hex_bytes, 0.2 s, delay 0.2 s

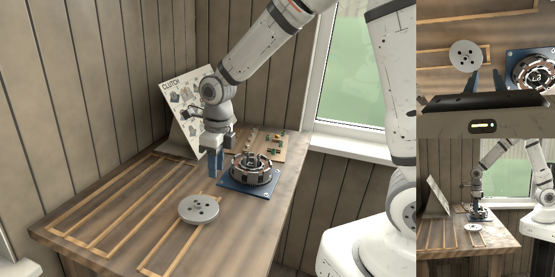R 24 396 626, 0 100 0, 43 0 90, 33. Base. Camera 507, 0 44 90, 100 -1 0

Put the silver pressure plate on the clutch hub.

83E74293F800800800B43800800800
